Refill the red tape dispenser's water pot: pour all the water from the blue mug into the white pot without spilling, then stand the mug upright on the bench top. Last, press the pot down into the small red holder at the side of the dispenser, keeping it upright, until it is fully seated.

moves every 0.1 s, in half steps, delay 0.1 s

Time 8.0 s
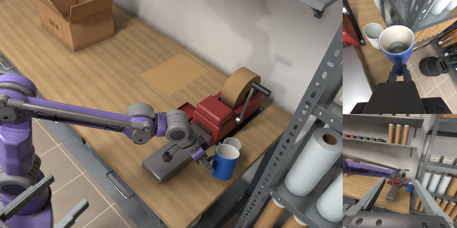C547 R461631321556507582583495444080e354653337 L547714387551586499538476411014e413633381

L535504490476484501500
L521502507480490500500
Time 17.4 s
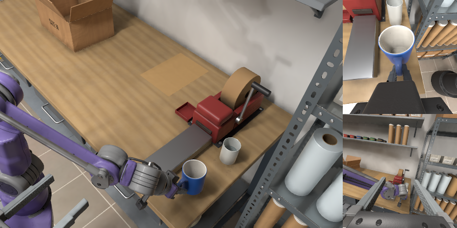C547 R460631321556507582583495444080e354653337 L522726375546580537567495426014e403631380

L496532501
L497522500
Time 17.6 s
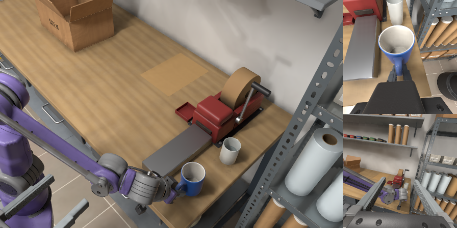C547 R461631321556507582583495444080e354653337 L522730376546579541568499426014e407632379

L500512500501500501526
hold
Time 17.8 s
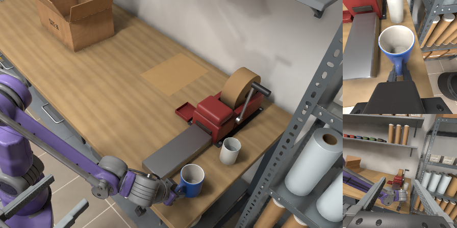C547 R460631321556507582583495444080e354653337 L522732376546579541568499426014e409632378

hold
hold
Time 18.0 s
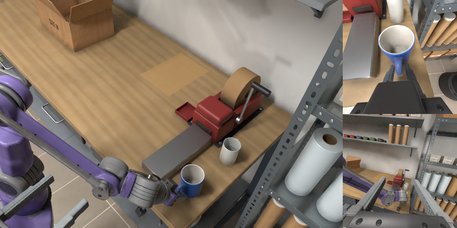C547 R460631321556507582583495444080e354653337 L522732376545579542568500426029e410633378

hold
hold
